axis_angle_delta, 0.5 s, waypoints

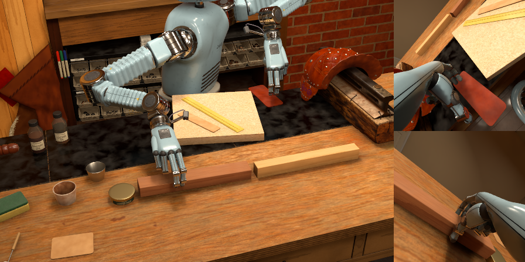R 332 -651 959, 15 -16 -98, 66 -72 21, 51, tips 16 56 128, 26 123 128, 7 123 127, -10 65 57, -22 62 51. L 363 2 986, -20 35 -91, -54 74 40, 96, tips 16 -32 128, 26 -144 127, 7 -145 127, -9 -63 72, -21 -61 62. Camera 1021 -1710 1927, -42 73 -54, 87 48 -3

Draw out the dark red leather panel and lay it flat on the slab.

right position: 0.0 0.0 0.0; rotation: 0.85 -0.42 -0.32 0.1; gripper: 3.6; thumb: -0.1 0.5 -0.1; index: -0.1 -0.5 0.0; middle: 0.0 -0.4 0.0; ring: 0.0 0.0 0.0; little: 0.1 0.0 0.0
left position: -1.2 0.0 0.2; rotation: -0.12 -0.01 -0.99 20.7; gripper: 8.1; thumb: 0.0 -0.6 0.1; index: 0.0 0.4 0.1; middle: 0.0 0.5 0.1; ring: 0.0 0.0 -0.3; little: 0.0 0.0 -0.1
